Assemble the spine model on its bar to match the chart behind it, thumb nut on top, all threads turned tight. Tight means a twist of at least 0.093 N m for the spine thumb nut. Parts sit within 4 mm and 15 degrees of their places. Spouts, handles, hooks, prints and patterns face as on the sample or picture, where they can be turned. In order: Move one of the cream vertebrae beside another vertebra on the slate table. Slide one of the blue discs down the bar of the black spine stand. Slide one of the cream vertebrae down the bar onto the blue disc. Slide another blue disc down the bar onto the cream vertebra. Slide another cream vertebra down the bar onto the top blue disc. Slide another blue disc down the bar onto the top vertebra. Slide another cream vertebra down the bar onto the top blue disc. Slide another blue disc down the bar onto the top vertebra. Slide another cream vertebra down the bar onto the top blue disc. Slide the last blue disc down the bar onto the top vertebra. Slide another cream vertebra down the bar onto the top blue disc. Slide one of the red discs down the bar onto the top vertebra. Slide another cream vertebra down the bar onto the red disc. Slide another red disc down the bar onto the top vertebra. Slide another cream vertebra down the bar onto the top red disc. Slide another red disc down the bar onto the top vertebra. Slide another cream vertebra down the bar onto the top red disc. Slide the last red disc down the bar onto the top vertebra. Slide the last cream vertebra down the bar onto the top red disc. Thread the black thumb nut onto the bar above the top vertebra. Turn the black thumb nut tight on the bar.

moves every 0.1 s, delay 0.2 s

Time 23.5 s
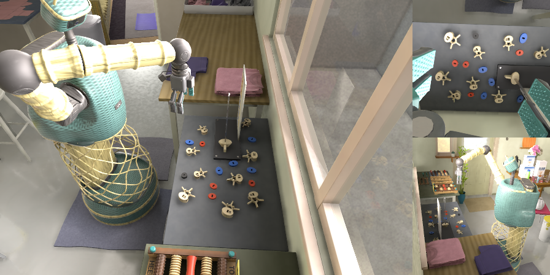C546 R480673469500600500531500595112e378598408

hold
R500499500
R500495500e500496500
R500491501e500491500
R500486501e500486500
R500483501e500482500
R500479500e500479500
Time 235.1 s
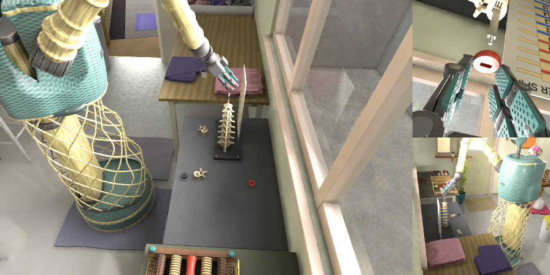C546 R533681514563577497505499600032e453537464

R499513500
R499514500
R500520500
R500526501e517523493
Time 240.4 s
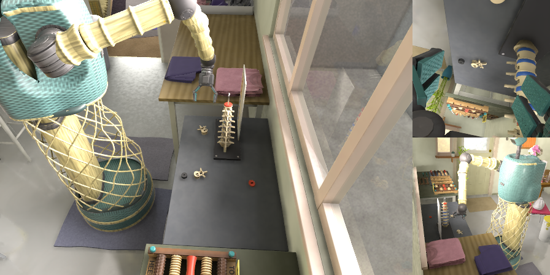C546 R502733548490577437599500484098e481594516

R501526504501519500500
R501526504501519500500
R501526503500519500500
R500525503500518500500
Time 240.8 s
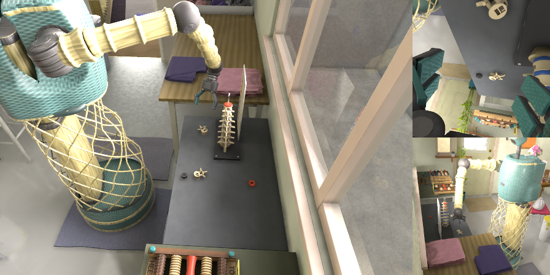C546 R502744550473577442591500457098e484607516

R500526504500518500500
R501526503501519500500
R501526502501519500500
R502528502501517499500
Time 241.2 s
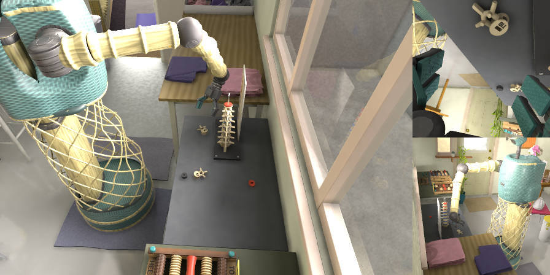C546 R503756552457576451575500434098e487621513

R502531502500515499500e500530496
R502529501500510500500e499529500
R501525501500505500500e497522501
R501514500
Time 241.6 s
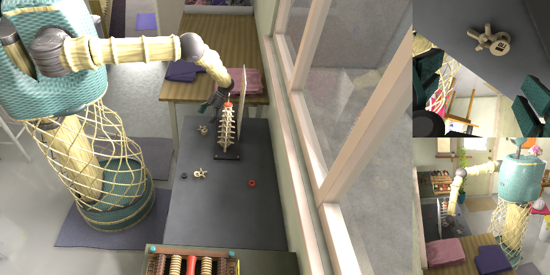C546 R504768553447577464555500417098e487634509

R500504500
hold
hold
hold
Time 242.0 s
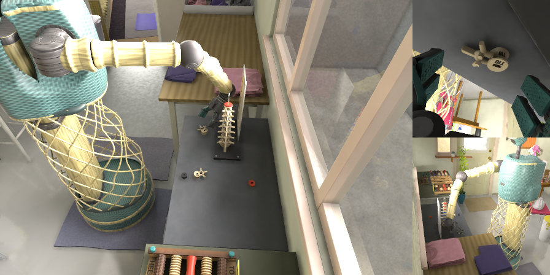C546 R504775553445576467551500414098e487641510

R500500500500501500500
R497504498
R492512495
R488517493
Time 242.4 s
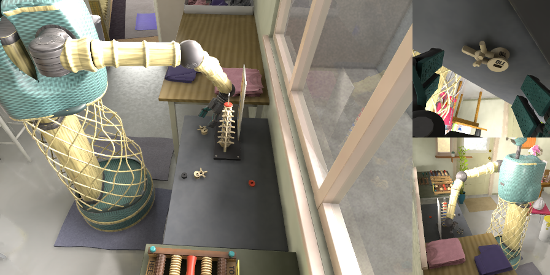C546 R504775553445576467551500414098e487641510

R487519492
R488517492
R490513494
R494508496501500500474
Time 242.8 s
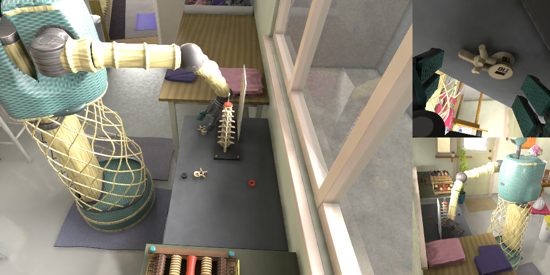C546 R500781550444576467551500414098e487644508

R497504498
hold
hold
hold
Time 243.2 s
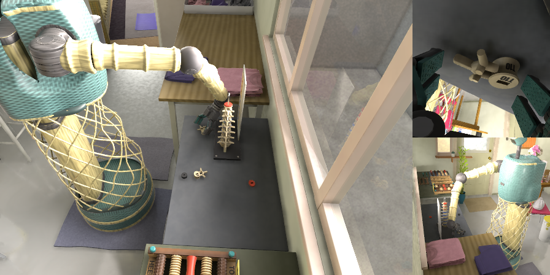C546 R497785548444577468551501414098e487646507

hold
hold
hold
hold
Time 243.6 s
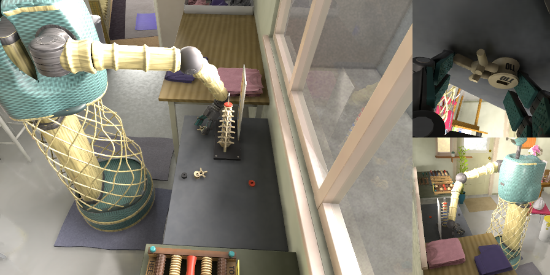C546 R497785548444577468551501414076e487646507

R499487499
R500474497499498500500
R501465495500493499500e504464500
R500463493500488500500e502461504
R501465492499484500500
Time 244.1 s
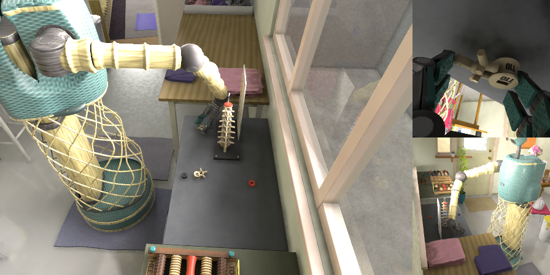C546 R497782548445577468551501414076e488641506

R502468493499481501500
R502471493499481501500
R503471493500481500500
R503472493500481500500
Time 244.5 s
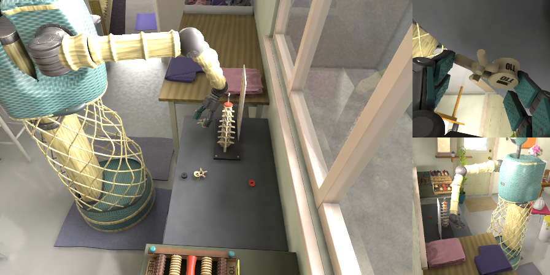C546 R497766544454577456570500428076e488625508

R503471493500481500500
R503472493499481500500
R503472493499481500500
R503472493499481501500e492469507
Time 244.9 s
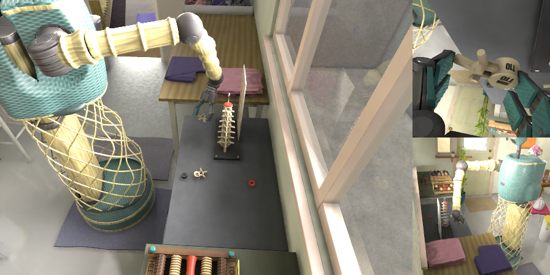C546 R498755542466577446585500448076e487611510

R504471494500481500500e491467506
R504471494500481500500e491468503
R504471494500481500500e491468501
R504473493499482500500e490469500
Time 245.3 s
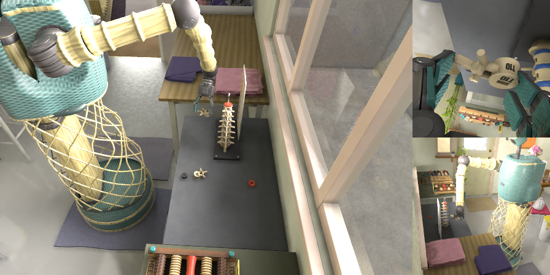C546 R500743538483577438597500474076e483597512

R505472493499482500500e489468500
R506472494500481500500
R506472495500481500500
R506472494499481500500
